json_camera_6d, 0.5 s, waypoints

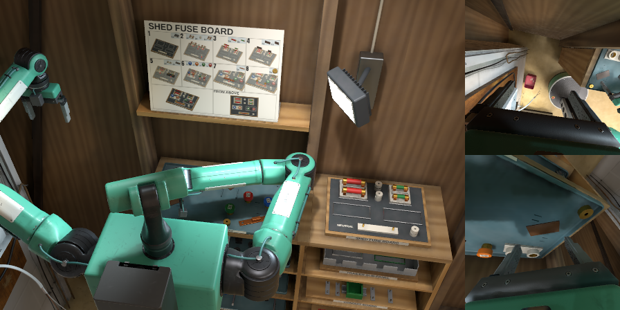R -204 131 1782, -21 24 95, -91 30 -28, 86. L -589 -124 1652, 2 72 69, 99 9 -12, 110. Base. Camera 1387, -2 -72 -69
{"right": {"position": [-0.204, 0.131, 1.782], "rotation": [0.347, 0.925, -0.152, -0.913, 0.297, -0.279], "gripper": 0.086}, "left": {"position": [-0.589, -0.124, 1.652], "rotation": [0.148, -0.686, 0.712, 0.989, 0.089, -0.120], "gripper": 0.110}, "base": [0.000, 0.000, 0.000]}

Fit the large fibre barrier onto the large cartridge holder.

{"right": {"position": [-0.211, 0.162, 1.810], "rotation": [0.338, 0.929, -0.147, -0.915, 0.288, -0.283], "gripper": 0.086}, "left": {"position": [-0.589, -0.124, 1.653], "rotation": [0.148, -0.687, 0.712, 0.989, 0.090, -0.119], "gripper": 0.110}, "base": [0.000, 0.000, 0.000]}
